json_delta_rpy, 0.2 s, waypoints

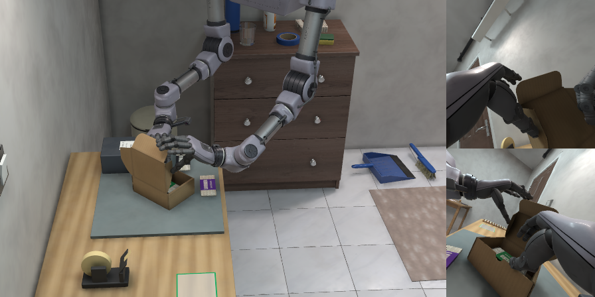R 504 -25 106, 49 51 -71, 67 30 68, 47, tips 15 16 124, 23 78 125, 5 79 125, -14 79 122, -35 79 110. L 581 61 196, 75 -58 -31, -30 12 -95, 96, tips 15 13 123, 26 -106 124, 5 -106 125, -16 -106 122, -40 -102 103. Base. Camera 1733 1215 1261, -65 -53 -54, -63 78 0

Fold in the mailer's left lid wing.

{"right": {"position": {"x": -2.2, "y": -0.6, "z": -5.1}, "rotation": {"roll": -0.3, "pitch": -0.1, "yaw": 0.1}, "grip": 0.64, "thumb": {"thumb_x": -3.9, "thumb_y": -15.0, "thumb_z": -0.3}, "middle": {"middle_x": 0.0, "middle_y": -0.7, "middle_z": -0.1}, "ring": {"ring_x": -0.3, "ring_y": 0.0, "ring_z": 0.0}, "little": {"little_x": 0.3, "little_y": 0.2, "little_z": 0.0}}, "left": {"position": {"x": 13.3, "y": -16.7, "z": 3.7}, "rotation": {"roll": -0.6, "pitch": -0.5, "yaw": -0.1}, "thumb": {"thumb_x": 1.4, "thumb_y": -1.3, "thumb_z": 1.0}, "index": {"index_x": -0.3, "index_y": -0.1, "index_z": 0.0}, "middle": {"middle_x": 0.0, "middle_y": 0.1, "middle_z": 0.0}}, "base": {"forward": 0.0, "left": 0.1, "turn_left": 0.0}}
